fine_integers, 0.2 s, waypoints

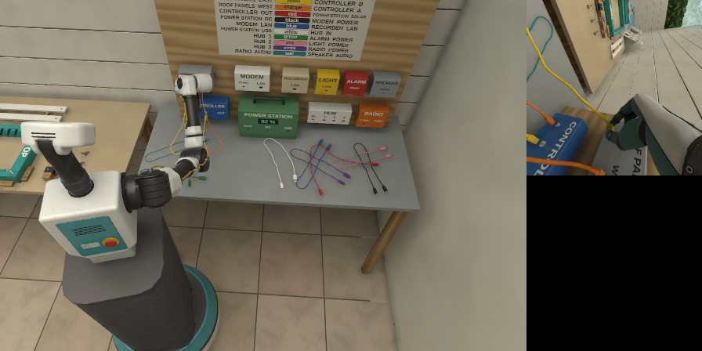R 672 -315 1093, 69 -19 -70, 26 97 0, 0, tips 15 37 125, 16 59 127, 6 45 64, -10 43 57, -22 42 51. Base. Camera -664 -374 2168, 59 -13 -80, -20 -98 1
67182,-31546,109263,3087,23313,-1288,33,1516,3698,12475,1595,5949,12695,650,4513,6354,-1006,4286,5670,-2233,4184,5146,0,0,0

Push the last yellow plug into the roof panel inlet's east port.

67455,-31494,109261,3099,23309,-1287,0,1613,4648,12210,1790,4700,12297,648,4513,6367,-1011,4288,5669,-2202,4182,5155,-11,-2,-4
